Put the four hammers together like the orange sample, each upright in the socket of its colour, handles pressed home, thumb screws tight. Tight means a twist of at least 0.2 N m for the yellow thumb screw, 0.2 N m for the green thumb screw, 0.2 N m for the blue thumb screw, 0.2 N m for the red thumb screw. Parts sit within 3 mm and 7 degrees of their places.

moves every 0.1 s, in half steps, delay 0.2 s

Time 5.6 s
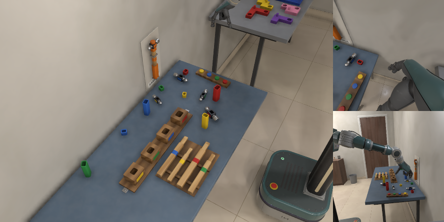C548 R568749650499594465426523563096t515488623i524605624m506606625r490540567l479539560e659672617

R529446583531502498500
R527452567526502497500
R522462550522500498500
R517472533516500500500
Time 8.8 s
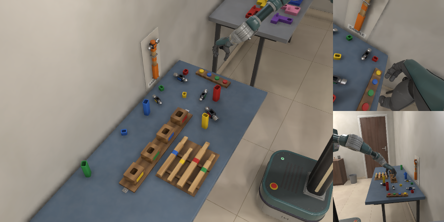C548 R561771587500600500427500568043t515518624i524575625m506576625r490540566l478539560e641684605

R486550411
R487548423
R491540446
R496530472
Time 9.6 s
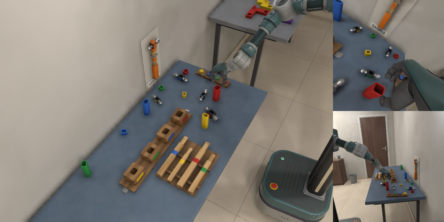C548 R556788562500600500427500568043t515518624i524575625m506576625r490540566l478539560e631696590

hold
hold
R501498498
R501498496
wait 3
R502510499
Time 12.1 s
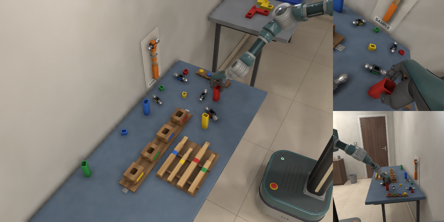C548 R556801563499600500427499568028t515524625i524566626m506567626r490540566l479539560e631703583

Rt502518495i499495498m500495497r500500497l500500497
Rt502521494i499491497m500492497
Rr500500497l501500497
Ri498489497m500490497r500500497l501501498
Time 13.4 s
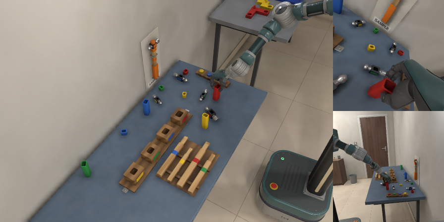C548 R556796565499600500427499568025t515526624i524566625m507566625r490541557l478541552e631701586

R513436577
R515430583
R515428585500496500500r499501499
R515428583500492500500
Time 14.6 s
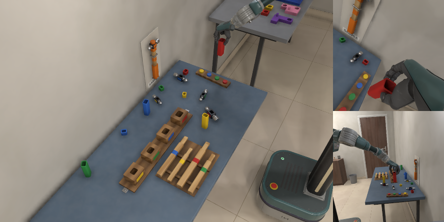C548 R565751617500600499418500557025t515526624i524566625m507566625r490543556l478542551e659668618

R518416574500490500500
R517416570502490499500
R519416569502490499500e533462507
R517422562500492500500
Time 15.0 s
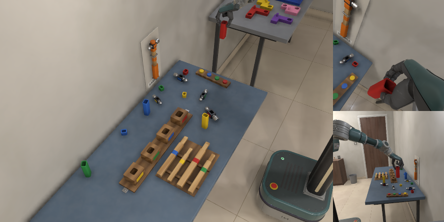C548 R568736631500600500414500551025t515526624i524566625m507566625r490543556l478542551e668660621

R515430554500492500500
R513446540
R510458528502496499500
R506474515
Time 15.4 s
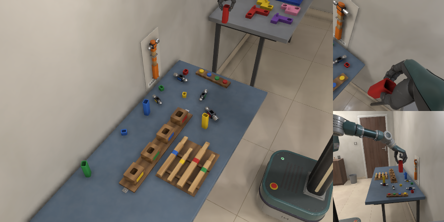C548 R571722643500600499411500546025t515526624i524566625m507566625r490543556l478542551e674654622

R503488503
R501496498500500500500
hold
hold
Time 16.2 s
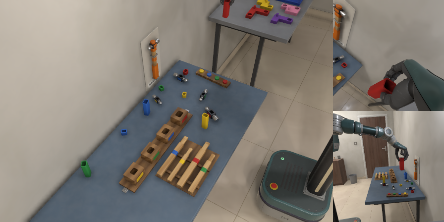C548 R571719645500600500411500546025t515526624i524566625m507566625r490543556l478542551e674653621

B501529497
B501536496
B502542496
B502547495
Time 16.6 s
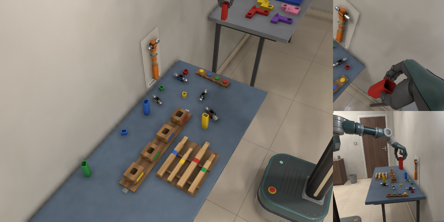C548 R566719634500600500411500546025t515526624i524566625m507566625r490543556l478542551e669653612

B502552495
R501500498 B503558494
B503562494
B503566493
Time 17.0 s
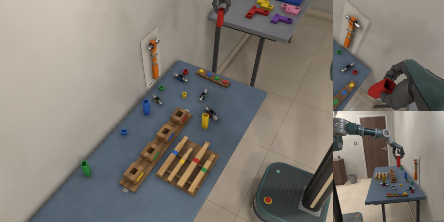C548 R558719619500600500412500548025t515526624i524566625m507566625r490543556l478542551e660653593

B503569493
B503571493
B503573493
B503574493
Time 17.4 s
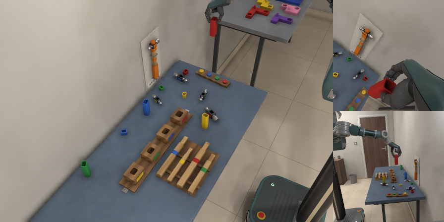C548 R546719597500600500413500549025t515526624i524566625m507566625r490543556l478542551e648653569

B503575492
B503574492
B504573492
B504571493
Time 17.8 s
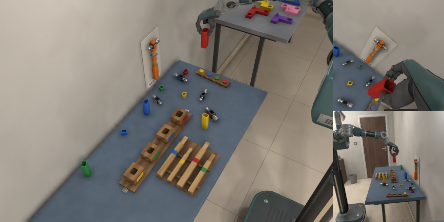C548 R533719572500600500414500551025t515526624i524566625m507566625r490543556l478542551e634653542

B503569493
B503566493
B503562494
B503557494
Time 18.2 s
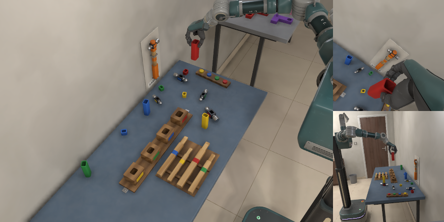C548 R519719550500600500415500553025t515526624i524566625m507566625r490543556l478542551e620654518

B502552495
B502546495
B501540496
Rt502519495i499491498r500501500 B501534496
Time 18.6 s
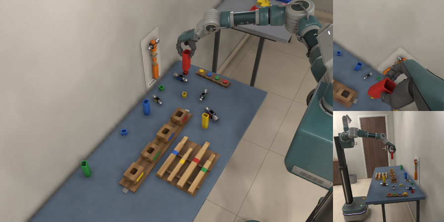C548 R509719533500600500416500555025t515526624i524566625m507566625r490543556l478542551e609654499

B501528497
B501521498
B500513499
B500506500
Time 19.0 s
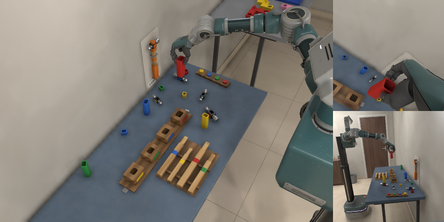C548 R503719524500600500417500555025t515527624i524566626m507566625r490543556l478542551e603654489

hold
hold
hold
hold
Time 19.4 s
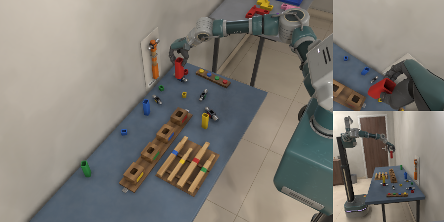C548 R503719523500600500417500555025t515527624i524566626m507566625r490543556l478542551e602654488

hold
R501502496
R503512497e498516501
R503522497e498528501
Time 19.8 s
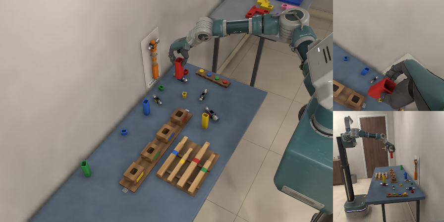C548 R502719523500600500417500555025t515527624i524566626m507566625r490543556l478542551e602654488

R501532498e498536499
R499538498e498544499
R501548496e496552501
R501550496e498546499
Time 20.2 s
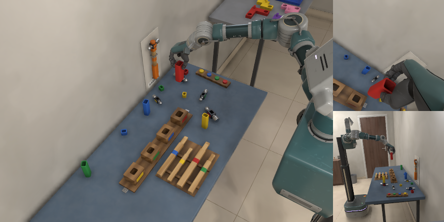C548 R502726523500600500417500555025t515527624i524566626m507566625r490543556l478542551e602660488

R501548496e498544499
R499544496e498548499
R501542496e498550501
R501540498e498546501
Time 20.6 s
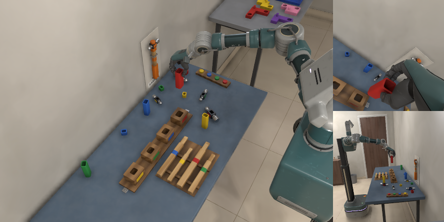C548 R502737523500600500417500555025t515527624i524566626m507566625r490543556l478542551e602670488

R501532498e499538498
R501538496e498542499
R500544494e498546499
R501546496e498552501
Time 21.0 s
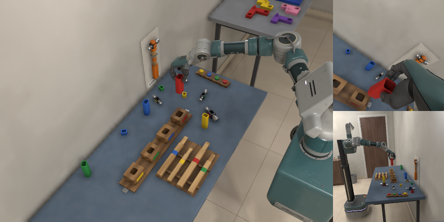C548 R502745523500600500417500555025t515527624i524566626m507566625r490543556l478542551e602679488

R501538498e498546501
R501538498e498542499
R501540496e498542499
R501544496e498548499
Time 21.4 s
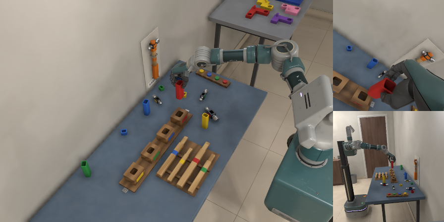C548 R503755523500600500417500555025t515527624i524566626m507566625r490543556l478542551e602688488

R501542498e498550501
R501542498e498548501
R501538498e498542501
R499532496e498536499
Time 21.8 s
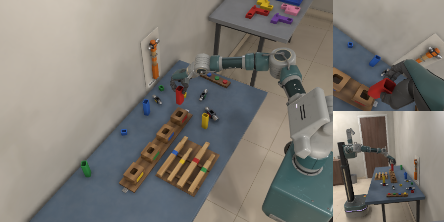C548 R503764523500600500417500555025t515527624i524566626m507566625r490543556l478542551e602698488

R499534496e498540499
R501534496e500546500
R501528498e500540500
R501516498e500526500
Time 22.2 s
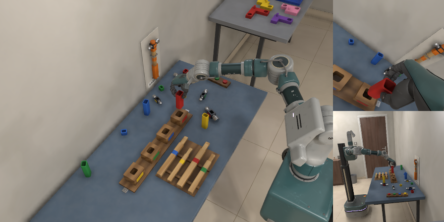C548 R502772523500600500417500555025t515527624i524566626m507566625r490543556l478542551e602706488

Re498512501
R501500496
Re496498499
hold
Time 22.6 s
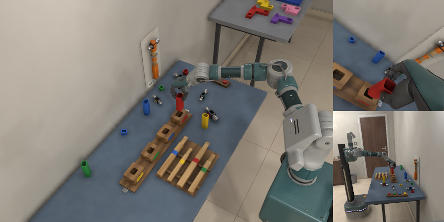C548 R502774523500600500417500555025t515527624i524566626m507566625r490543556l478542551e602709488

hold
R499502504501500502500
R497512511503500503500
R497530511503498503500
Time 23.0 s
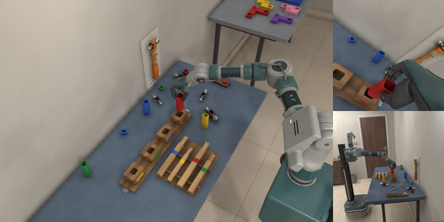C548 R502775523499600500417500555025t515527624i524566626m507566625r490543556l478542551e602709488

R498542507502496501500
R499538502501496502500
R499526498
hold
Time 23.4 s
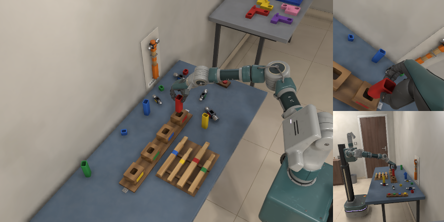C548 R502782526498600501415498553025t515527624i524566626m507566625r490543556l478542551e600712488

R501502496
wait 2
R501500496
R502502493499502498500
R502504491
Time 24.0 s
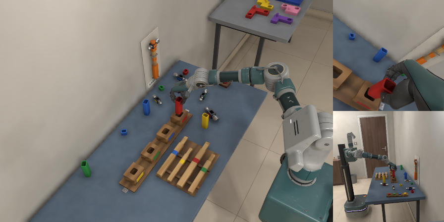C548 R501784525497600501415497553025t515527624i524566626m507566625r490543556l478542551e600713488

R501504489499502498500
R502506491
R501504496
R502504499
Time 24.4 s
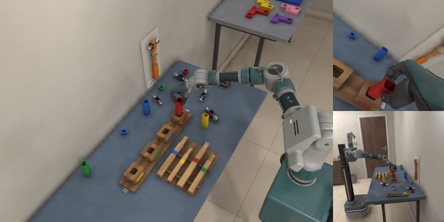C548 R502785524499600500416499555025t515527624i524566626m507566625r490543556l478542551e600713488

R500504500
R500504500
R500504500
R501504498
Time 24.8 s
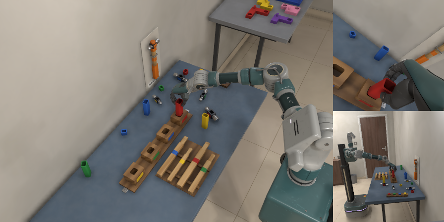C548 R502786525499600500416499555025t515527624i524566626m507566625r490543556l478542551e599714488

R501506496
R501506496
R501504496
R501504496
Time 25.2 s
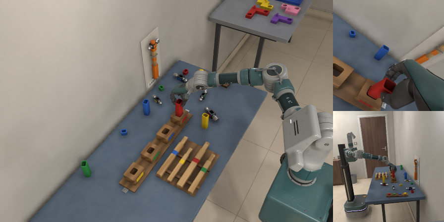C548 R502788525499600500416499554025t515527624i524566626m507566625r490543556l478542551e599715488

R501508496
R501510498
R501510498
R501508498
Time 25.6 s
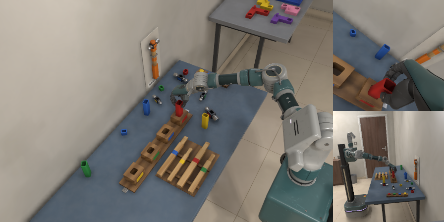C548 R502790525499600500416499554025t515527624i524566626m507566625r490543556l478542551e599715488

R501508496
R501510496
R501510498
R499510498
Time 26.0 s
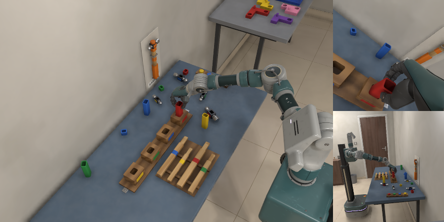C548 R502792525499600500416499554025t515527624i524566626m507566625r490543556l478542551e598716488

R499508498
R501508496
R501508496
R501510496
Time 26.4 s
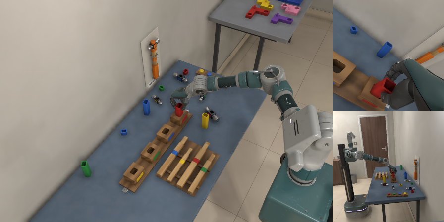C548 R502794525499600500416499554025t515527624i524566626m507566625r490543556l478542551e598717488

R501510498
R501510498
R501510496
R501508496
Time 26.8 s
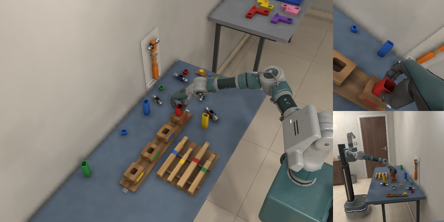C548 R502797525499600500416499555025t515527624i524566626m507566625r490543556l478542551e597718488

R499508496
R499506498
R501506498
R501498498
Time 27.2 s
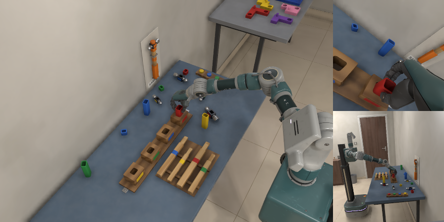C548 R502798525498600500416498555025t515527624i524566626m507566625r490543556l478542551e596719488

hold
hold
hold
hold
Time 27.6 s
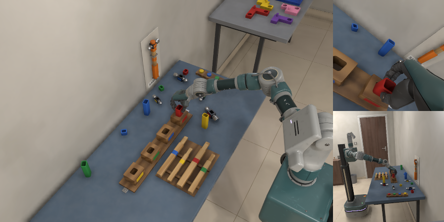C548 R502798525499600500416499554025t515527624i524566626m507566625r490543556l478542551e596719488

hold
Rt501512497i500495499m499494498
Rt500502500i500499500m500499500
Rt500499500i500501500m500501500
Rt500499500i500501500m500501500
Rt500498500i500502500m500502500
Rt500498500i500503500m500502500
Rt500493500i499508500m500508500r500498502l500499502
Rr500499504l500499503
R501498498r500498507l501498506
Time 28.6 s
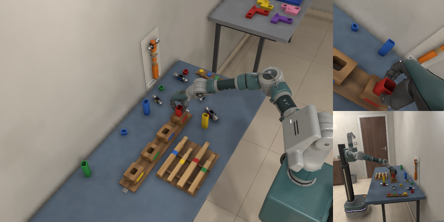C548 R502798525499600500416499554034t515522624i524571626m506571626r490543556l478542551e597719488

Rm500501500l501499504
Rr500500504
Rr500500502l500500502
R501492496r500500502
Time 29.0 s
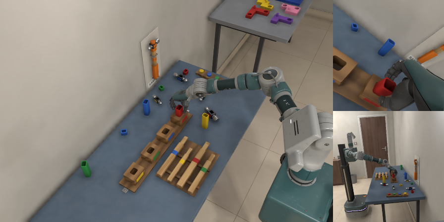C548 R502798525499600500416499554044t515517624i524576626m506576626r490541563l478540556e597719488

R501478496l500500502
R503460497500508500500r500500502
R508438498500526500500r500499501
R516426500500546500500t500501500i500498500m500499500r500499501l501499501
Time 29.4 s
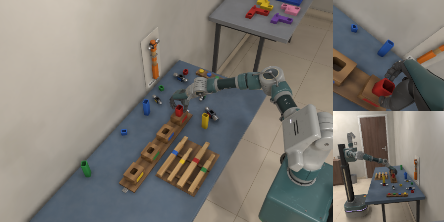C548 R502793525499600500419499558044t515517624i524576626m506576626r490541565l478540559e598717488

R529430500500562500500t500507499i500495499m500496499r500499500l501499500
R543444496500568500500t500501500i500498500m500499500l501499501
R554460491500570500500t500508499i500496499m500496499r500500499l500500499
R558472486498572501500t500499500i500501500m500500501r500500501l500500501
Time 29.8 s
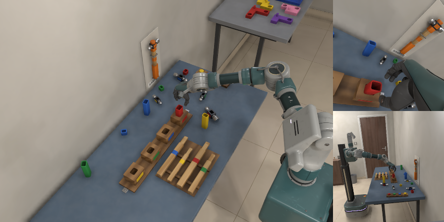C548 R508781525499600501446499584037t515521624i523573625m506573625r490540566l479539559e602711488

R560482477498572499500m500500501e504486499
R561492473498570499500i500501500m500501500r500500501e496488499
R560500469499570498500
R559510467498572499500
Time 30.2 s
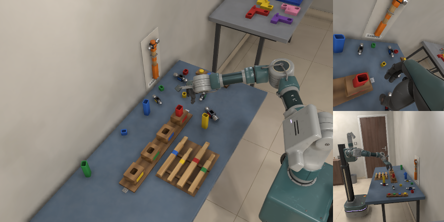C548 R522776521499600501501499600038t515520624i523573625m506573626r490540567l479539560e604708488

R556522464498570499500
R551536465498566499500
R538544471498558499500
R523546479498546499500
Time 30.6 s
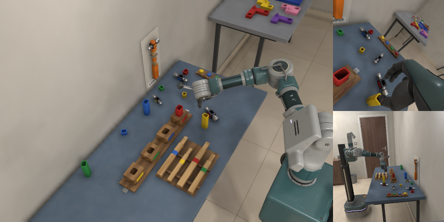C548 R533781515499600501548499588038t515520624i523573625m506573625r490540567l479539560e602710488

R509536489498530499500
R503522495498514499500
R501510498
hold
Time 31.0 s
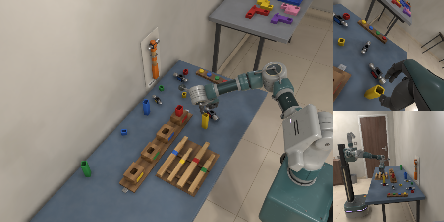C548 R535788513500600500564500577038t515520624i523573625m506573625r490540567l479539560e597713488

hold
R499514496
R498532494500502500500
R498546494
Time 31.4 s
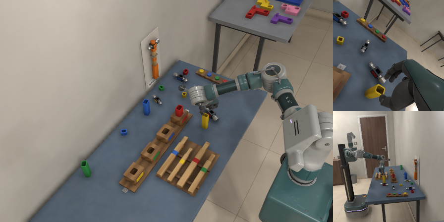C548 R535790513500600500564500577038t515520624i523573625m506573625r490540567l479539560e597714488

R499546496t500502500i500498500m500498500
R501538496t500503500i500499500m500499500r500500499l500500499
R501524498t500509499i500496500m500496499r500501498l500501498
R501510498t500499500i500501500m500500501r500500499l501500500
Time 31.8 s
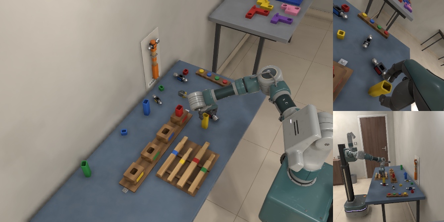C548 R534799512500600500564500577035t515522624i523572625m506572625r490540566l478539559e595718487

R499502498t500506499i500497499m500496499r500500499l501500500
Rt500497500i500501500m500501500r500500501l500500501
Rt500504500i500497500m500498499r500500499l500500499
Rt500499501i500500501m500499501r500500501l500500501
Rt500502501i500496501m500496501
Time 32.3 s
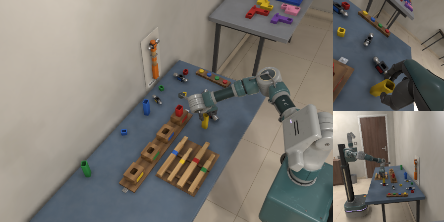C548 R534800513500600500564500577029t515526624i523569625m506570625r490540565l479539559e594719487

Rt500503500i500496500l500500501
Rt500504500i500494500m500495500
Rt500504500i500494500m500494500
R501498498t500501500i500499500m500499500
Rt500509498i500497499m500497498r500500498l501500499
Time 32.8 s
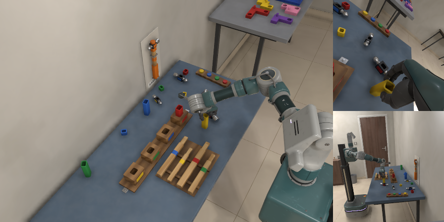C548 R534800513500600500564500577023t515528624i524565626m506566626r490540566l478539560e594719487

Rt501517495i499494498m500494497r500500497l501500497
Rt502520494i499491497m499491496
Rr500500497l501500497
Rt502519494i498489497m499489496r500500497l501500497
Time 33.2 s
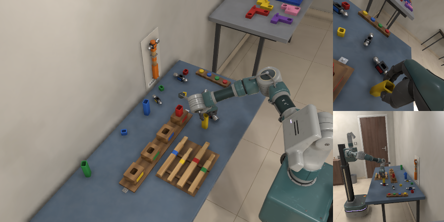C548 R534800513500600500564500577020t515529624i524565626m507565625r490540564l479539558e594719487

hold
Rr500500497l500500498
Rl500500498
R501496498
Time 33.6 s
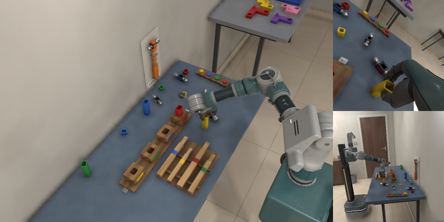C548 R534800513500600500564500577020t515529624i523564626m506564625r490540561l479539555e594719487

R499486496r500501497l500501498
R494474493
R476466482500496500500
R454462467500488500500
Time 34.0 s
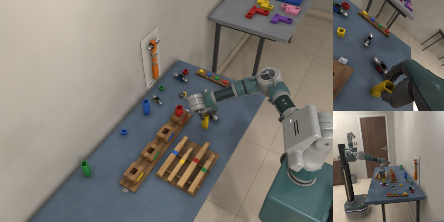C548 R534799512500600500564500577020t515529624i523564626m506564625r490540558l479540553e594718487

R433462452502476499500r499501499l500501499
R420462445502464501500e451476489
R417464440501458502500
R419466440501454502500t501520494m500491497r500502499l500501500
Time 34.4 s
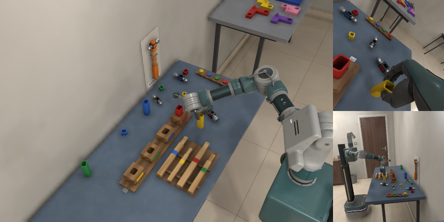C548 R523791505500600500554500584020t515529624i523564626m506564625r490541557l478541551e586714486

R420468435500452500500
R419470433500450500500
R422474428501450502500
R423478426501450502500
